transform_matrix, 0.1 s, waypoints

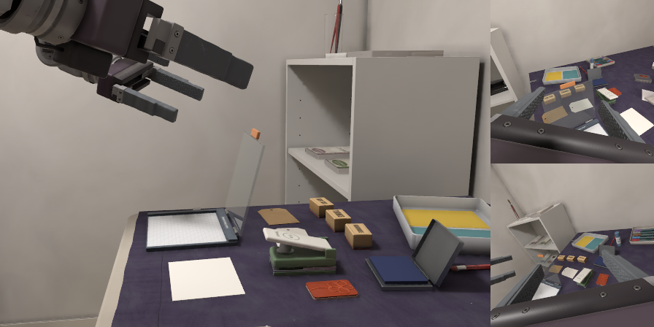R 476 -108 298, 72 62 -30, 60 -78 -18, 110. L 469 279 228, 86 -35 -37, -45 -85 -26, 101. Camera 454 -614 297, 14 97 -20, 99 -14 -1
right matrix: 0.347 0.600 0.721 0.476 0.056 -0.780 0.623 -0.108 0.936 -0.176 -0.304 0.298; gripper: 0.110
left matrix: 0.223 -0.453 0.863 0.469 -0.392 -0.853 -0.346 0.279 0.893 -0.261 -0.368 0.228; gripper: 0.101

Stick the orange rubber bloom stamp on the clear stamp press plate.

right matrix: 0.346 0.601 0.720 0.476 0.055 -0.779 0.624 -0.108 0.937 -0.176 -0.303 0.298
left matrix: -0.051 -0.744 0.667 0.511 -0.748 -0.414 -0.519 0.200 0.662 -0.525 -0.535 0.221; gripper: 0.087
